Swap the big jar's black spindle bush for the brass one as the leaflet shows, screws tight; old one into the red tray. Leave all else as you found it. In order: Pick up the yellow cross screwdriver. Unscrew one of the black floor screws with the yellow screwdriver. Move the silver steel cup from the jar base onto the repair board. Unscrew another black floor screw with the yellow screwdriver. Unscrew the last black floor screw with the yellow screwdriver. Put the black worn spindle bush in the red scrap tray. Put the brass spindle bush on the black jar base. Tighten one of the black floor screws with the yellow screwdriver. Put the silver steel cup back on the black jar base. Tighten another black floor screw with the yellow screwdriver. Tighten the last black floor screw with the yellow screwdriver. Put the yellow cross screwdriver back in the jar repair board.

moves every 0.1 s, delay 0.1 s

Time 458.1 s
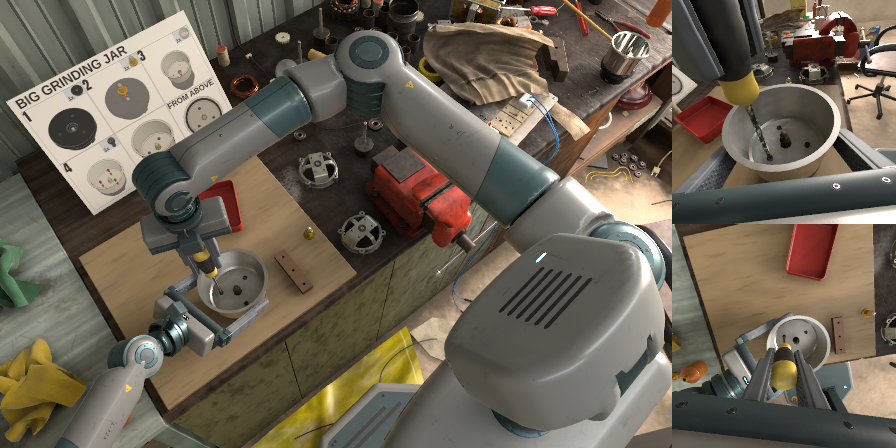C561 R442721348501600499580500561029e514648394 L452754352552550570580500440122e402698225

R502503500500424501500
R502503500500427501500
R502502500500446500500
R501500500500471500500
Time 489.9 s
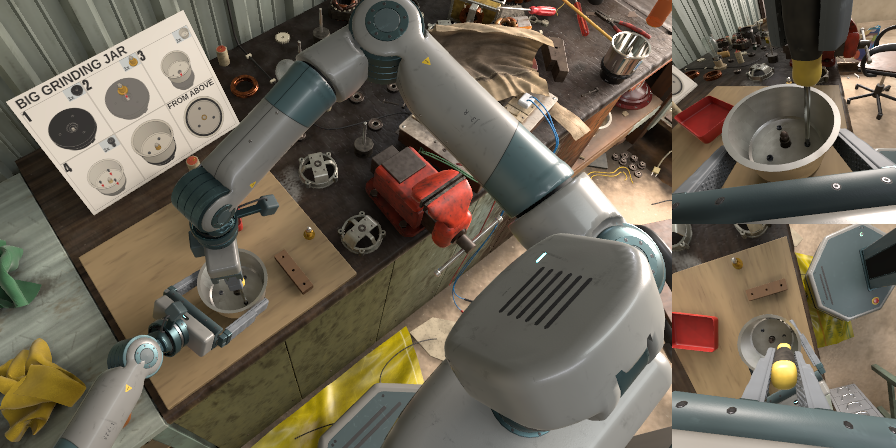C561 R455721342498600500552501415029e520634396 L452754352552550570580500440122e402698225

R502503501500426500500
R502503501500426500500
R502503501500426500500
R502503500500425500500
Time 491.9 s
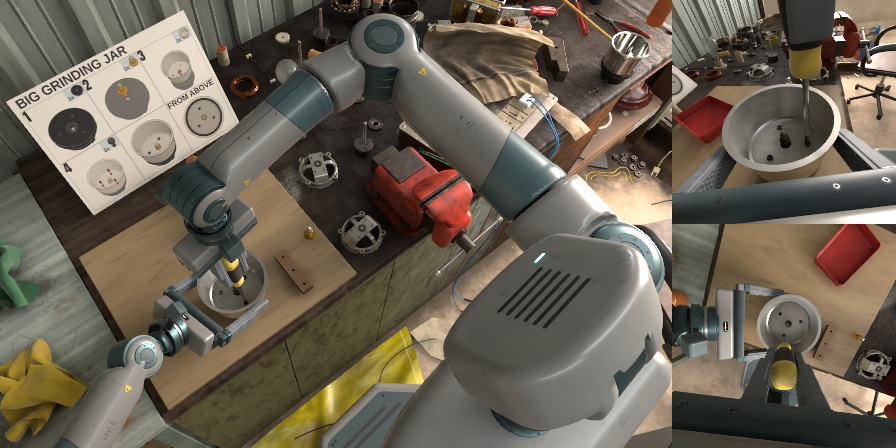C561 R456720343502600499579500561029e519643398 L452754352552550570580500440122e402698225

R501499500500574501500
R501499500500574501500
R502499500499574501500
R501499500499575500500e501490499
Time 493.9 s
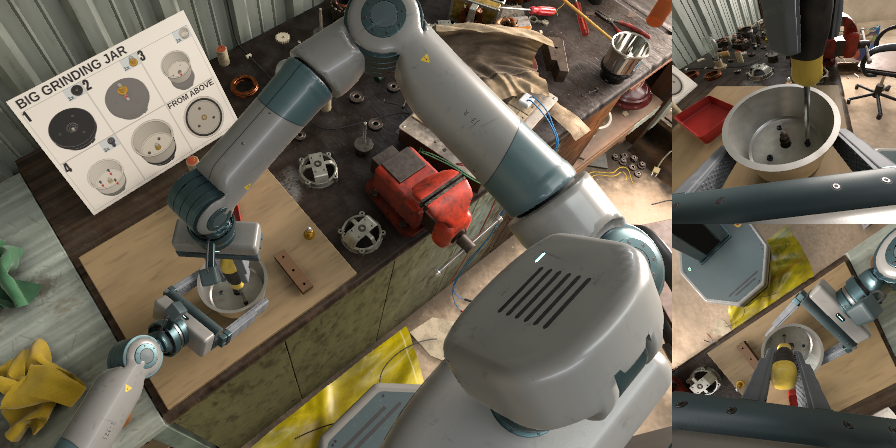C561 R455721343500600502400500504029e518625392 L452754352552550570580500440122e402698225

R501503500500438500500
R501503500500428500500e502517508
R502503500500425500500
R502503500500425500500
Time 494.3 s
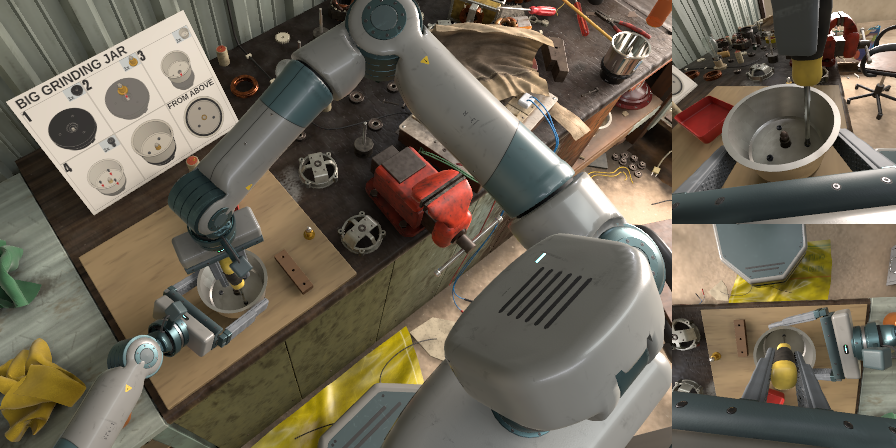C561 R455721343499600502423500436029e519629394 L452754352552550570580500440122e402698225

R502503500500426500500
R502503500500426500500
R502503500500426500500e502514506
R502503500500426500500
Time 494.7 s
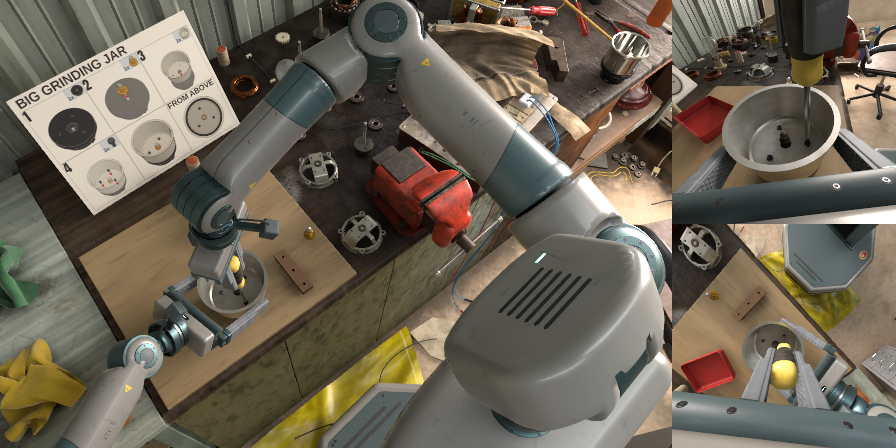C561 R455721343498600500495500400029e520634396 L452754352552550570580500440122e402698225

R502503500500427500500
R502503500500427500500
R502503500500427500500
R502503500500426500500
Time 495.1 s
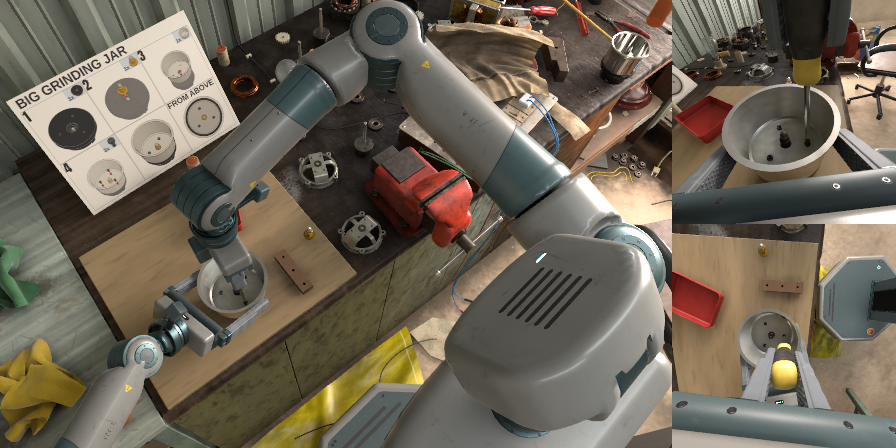C561 R455721342498600499570500429029e520638397 L452754352552550570580500440122e402698225

R502503501500426500500
R502503501500426500500e498513501
R502503501500427500500
R502503500500427500500
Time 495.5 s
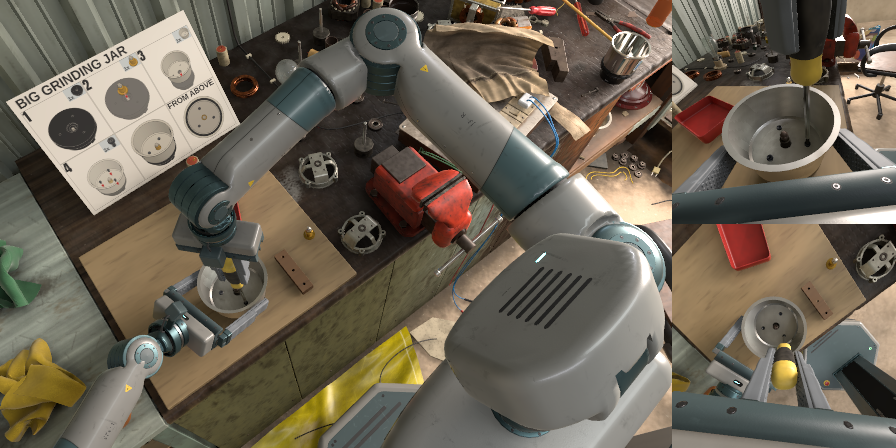C561 R455721343500600498600500504029e520641398 L452754352552550570580500440122e402698225

R502503500500427500500
R502503500500426500500e497509499
R502503500500426501500
R502503500500425501500
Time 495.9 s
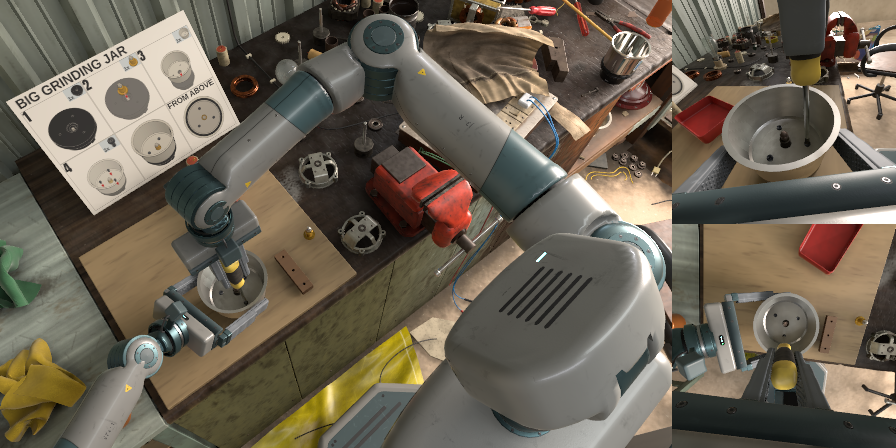C561 R456721343502600499565500576029e519643398 L452754352552550570580500440122e402698225

R502503500500428501500
R502503500500448500500
R502503500500470500500
hold
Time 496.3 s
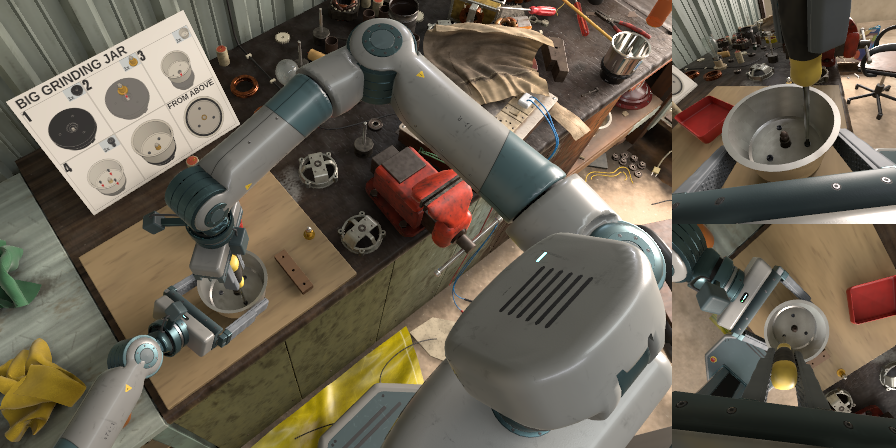C561 R456721343502600500505500600029e519645398 L452754352552550570580500440122e402698225

hold
hold
hold
R502498500
R501493500500503500500
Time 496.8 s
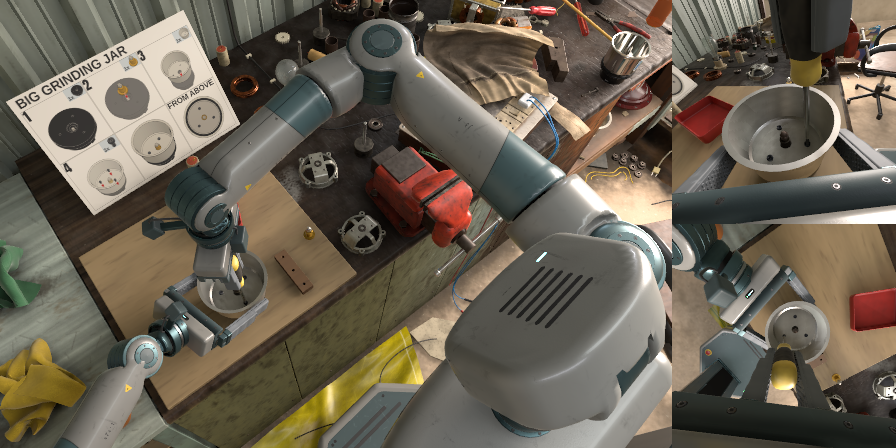C561 R456721343502600500503500600029e519645398 L452754352552550570580500440122e402698225

R501489500500523500500
R502487500500546500500e502489500
R503489501500564500500e504486501
R504492502499571500500e505487502
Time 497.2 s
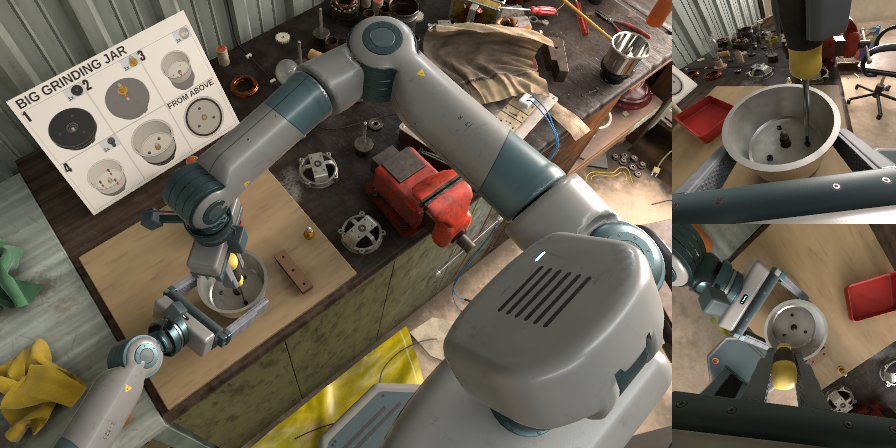C561 R456718343501600500543500590029e519642398 L452754352552550570580500440122e402698225

R505494504499574500500
R506494505500574500500
R507495507500574500500
R507497509500574500500
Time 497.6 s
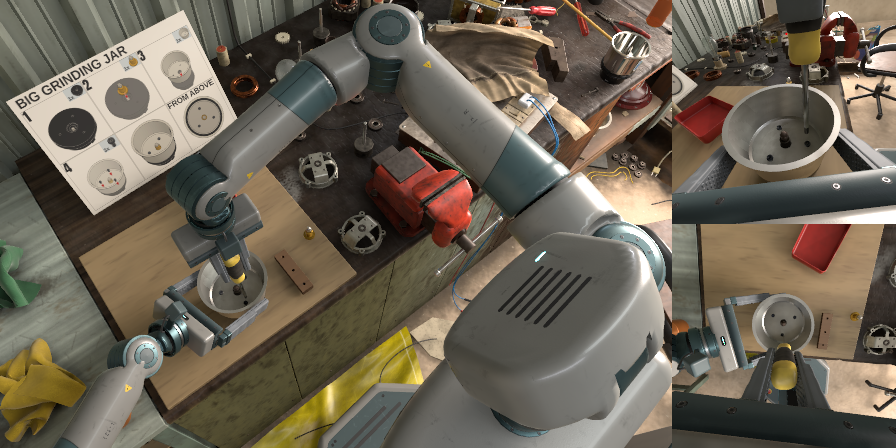C561 R457717344501600498592500538029e522638399 L452754352552550570580500440122e402698225

R506498512500575500500e510489505
R506499514500577500500e510486504
R503499515500578501500
R502499515500578501500
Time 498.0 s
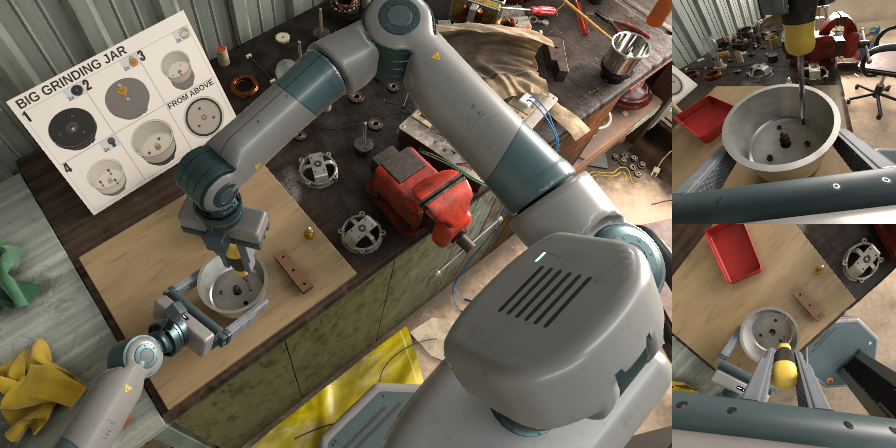C561 R458716349499600499583500445029e525633401 L452754352552550570580500440122e402698225

R499499515500578500500
R497498515500578500500
R494498514500578500500e500488496
R493499512500578500500e498486494
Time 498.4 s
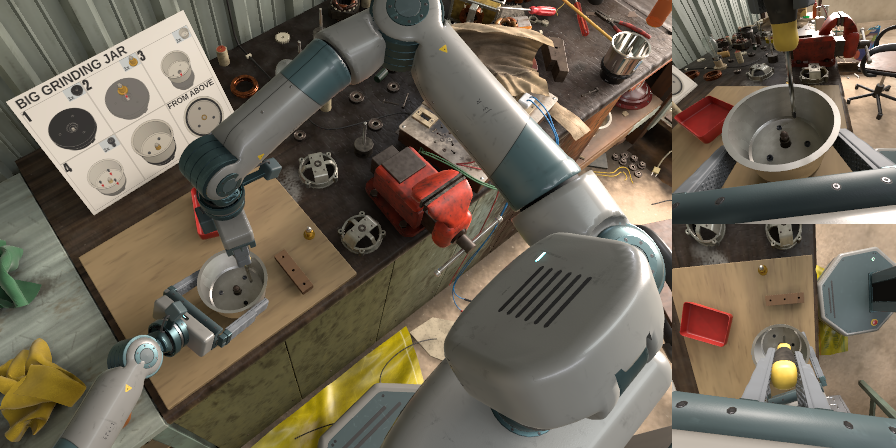C561 R458716353499600500520500402029e527630401 L452754352552550570580500440122e402698225

R493499510500578500500
R493499508500578501500
R495500506501578500500
R496501504501578500500
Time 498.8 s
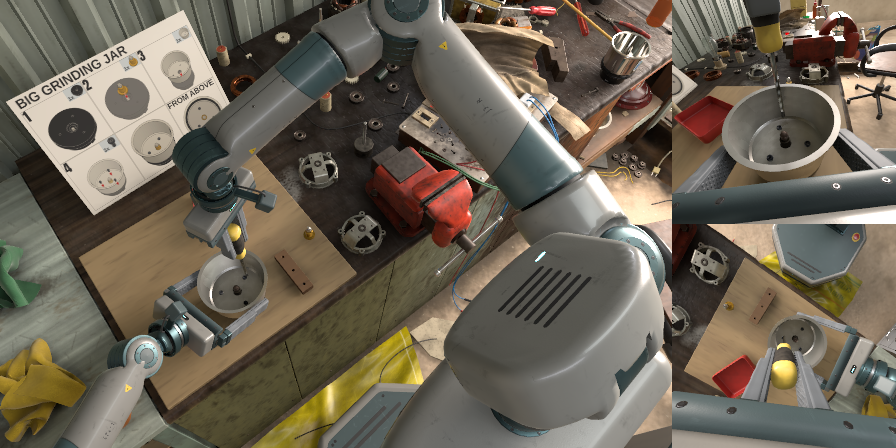C561 R455716356499600501436500423029e526625398 L452754352552550570580500440122e402698225

R498504502500578500500e492487488
R499504501500578501500e493486488
R501503500500563501500e495488490
R502501500500539500500
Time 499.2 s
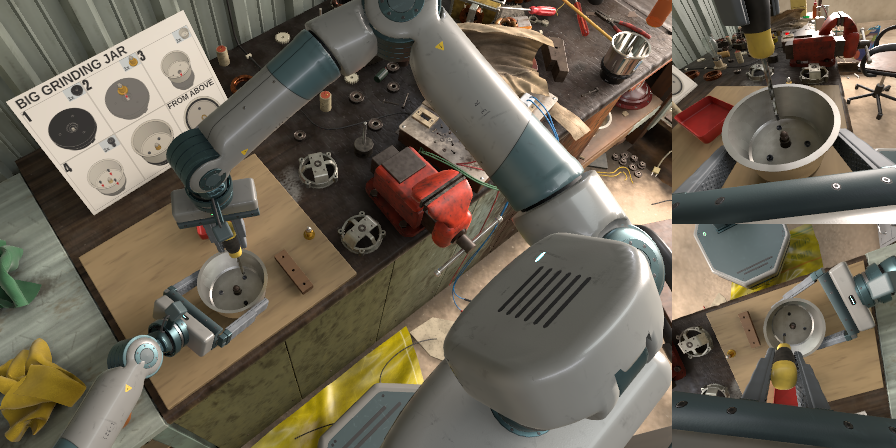C561 R454718357500600502400500501029e524620394 L452754352552550570580500440122e402698225

R502500500
hold
hold
hold
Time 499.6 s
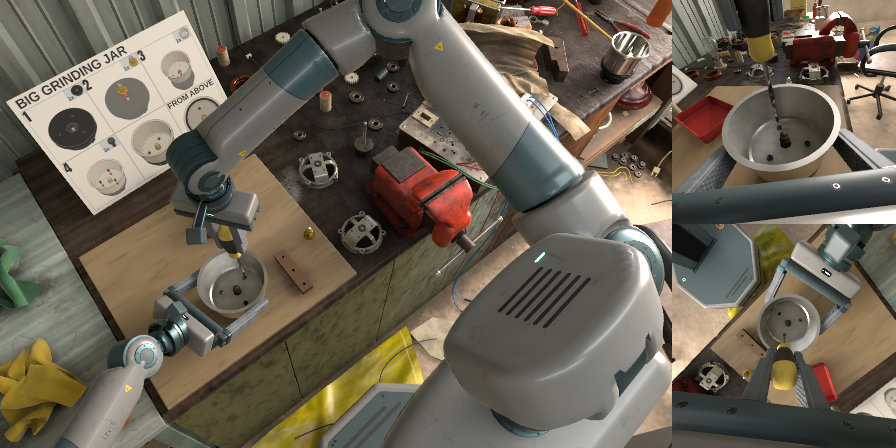C561 R454718357501600502403500525029e523619394 L452754352552550570580500440122e402698225

R501506500498501500500
R501512499497497500500
R501514500497477500500
R501510500498452500500
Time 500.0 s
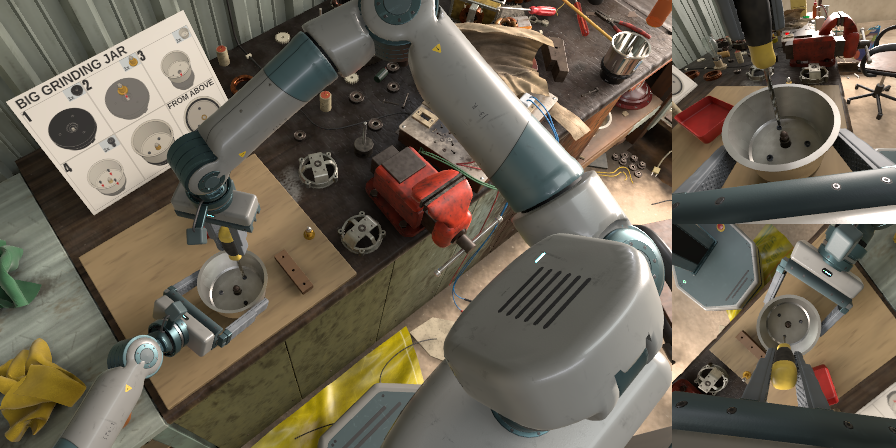C561 R454721357501600499402501519029e523622395 L452754352552550570580500440122e402698225

R502505500500434500500
R502505500500425500500
R502505500500424500500e499519506
R502505501500424500500
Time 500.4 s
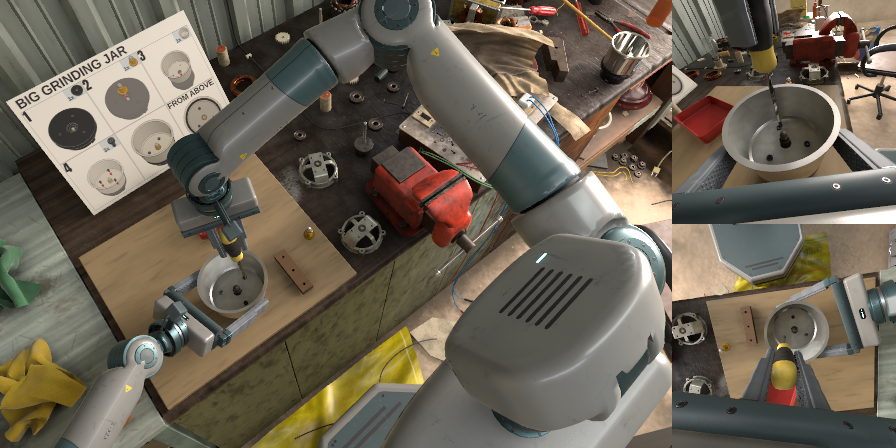C561 R453721357501600500417501444029e523628397 L452754352552550570580500440122e402698225

R502505501500425500500
R502505501500425500500
R502505501500425500500
R502505501500425500500e500517505
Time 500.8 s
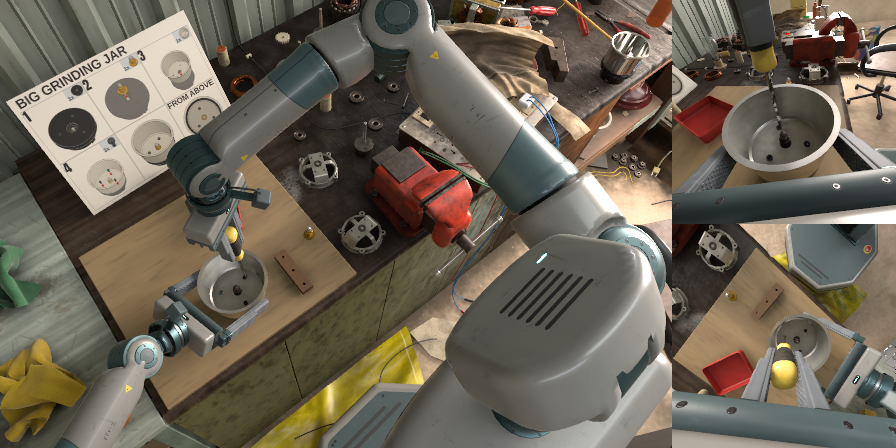C561 R453721357501600501488501401029e523633399 L452754352552550570580500440122e402698225

R502505501500425500500e500514504
R502505501500425500500e501512504
R501505501501425500500
R501505500501425501500
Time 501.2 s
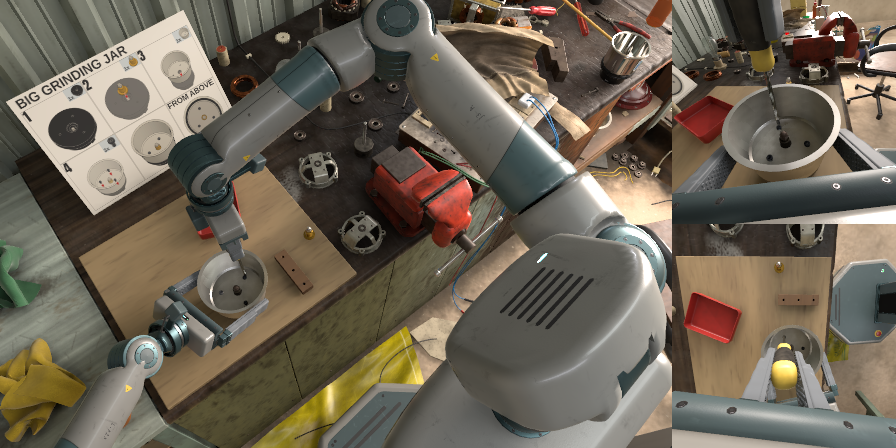C561 R453721357500600501567501426029e524636400 L452754352552550570580500440122e403698225

R501505500501425501500
R501505501500425501500
R501505501500425501500
R501505501500425501500e502513504
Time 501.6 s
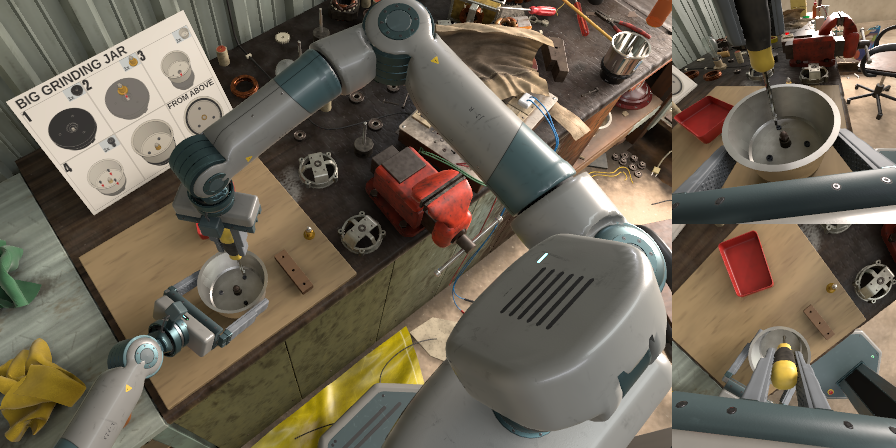C561 R453721357499600501600501501029e525640402 L452754352552550570580500440122e402698225

R501505500500425501500e500511502
R501505500501425501500e500511502
R501505500501425501500e500512502
R501505500500425501500e500512502
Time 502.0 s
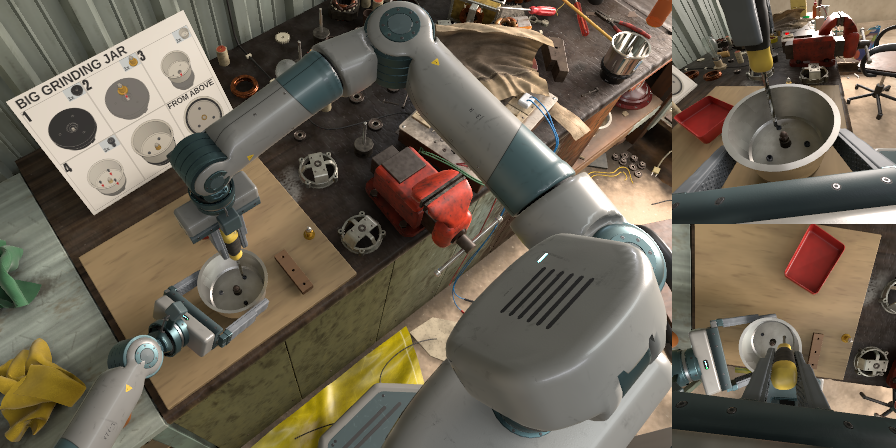C561 R453721357499600500556501583029e525642402 L452754352552550570580500440122e403698225

R501505500500430501500
R501504500500451501500
R501502500500479501500
R501499500500516501500
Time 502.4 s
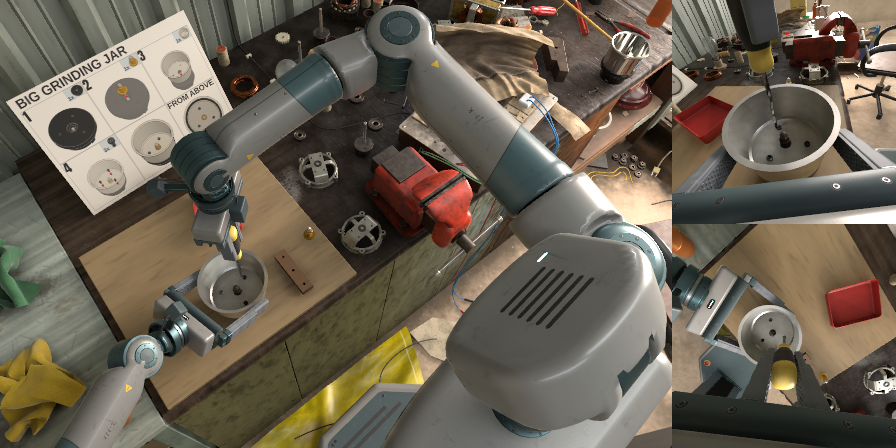C561 R453721357499600499511501599029e525644403 L452754352552550570580500440122e402698225

R501495500500545501500
R501495500500564501500e501490499
R501495500500571500500e499488497
R502496499500573500500
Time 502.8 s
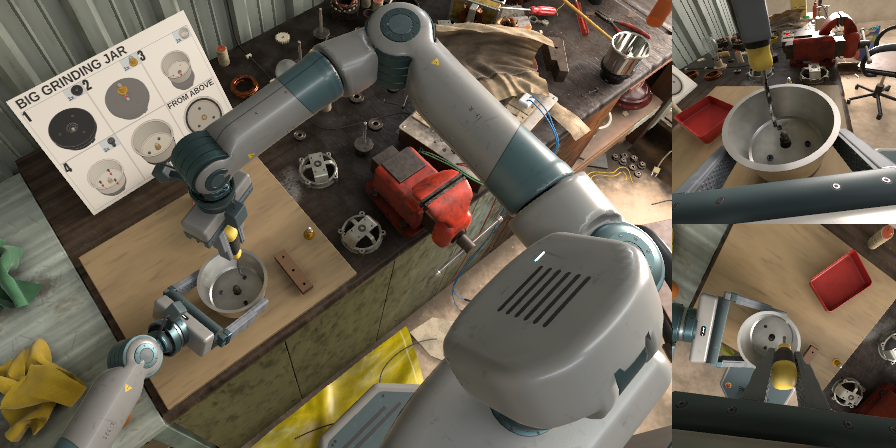C561 R453720357498600500564501577029e526641403 L452754352552550570580500440122e402698225

R502498499499574500500
R502499500499574500500
R501499501499574500500
R501498501500574500500e496490495
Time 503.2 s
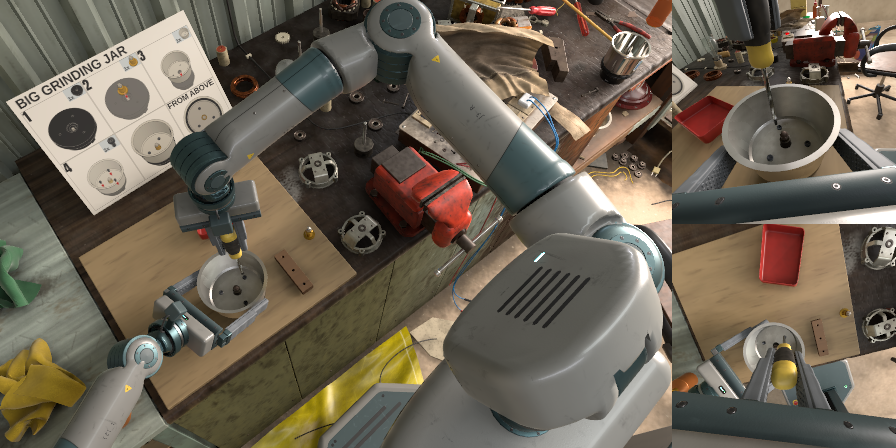C561 R453720357499600500600501503029e525638402 L452754352552550570580500440122e402698225

R502499500500574500500
R502499499500574500500
R502499500500575500500e497489495
R502499500500575500500
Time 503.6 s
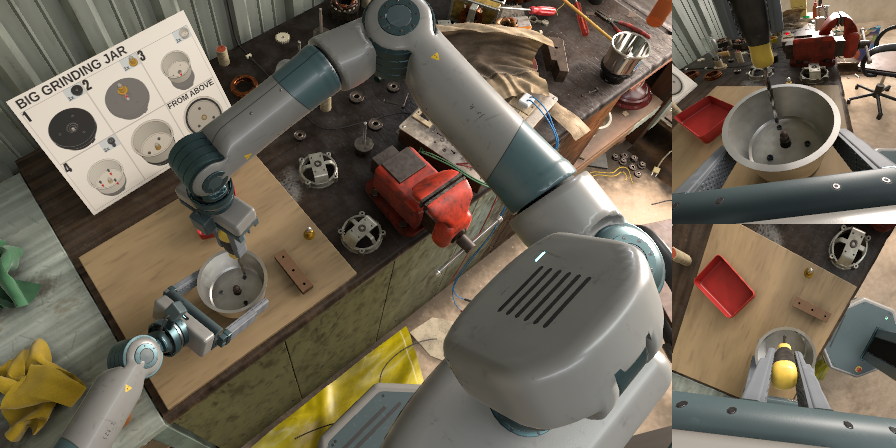C561 R453720357500600501568501427029e524634400 L452754352552550570580500440122e402698225

R502498500500574500500
R502499500500574500500
R501498500500574500500e497489494
R502499500500575500500
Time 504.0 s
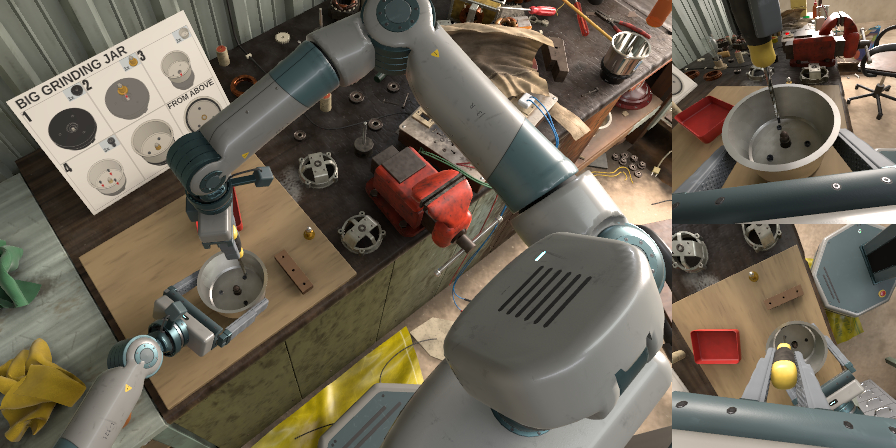C561 R454720357501600501490501401029e524630399 L452754352552550570580500440122e402698225

R501498499500576500500
R502498499500577500500e497485492
R501499500500578500500
R502500500500578500500
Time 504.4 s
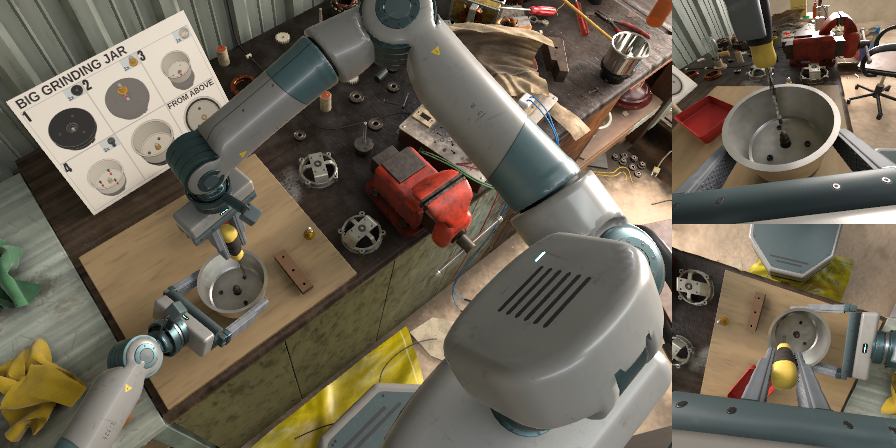C561 R453720357501600500411501454029e523625396 L452754352552550570580500440122e402698225

R501502500500578500500
R501504499500568500500
R502506500500546500500
R502506500
